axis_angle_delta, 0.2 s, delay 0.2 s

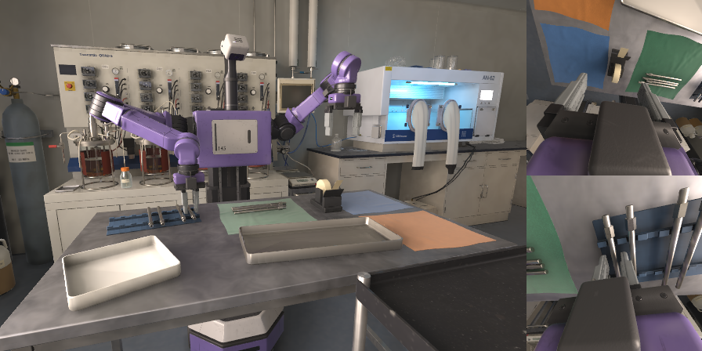R 407 -213 27, 0 0 -100, 13 -99 0, 24. L 509 292 281, 0 0 -100, 0 -100 0, 94. Base. Camera 1364 -243 330, -94 28 -20, 29 96 0

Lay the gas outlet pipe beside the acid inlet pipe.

right position: 0.0 0.0 0.1; gripper: 0.0
left position: 0.0 0.0 0.0
base: 0.0 0.0 0.0
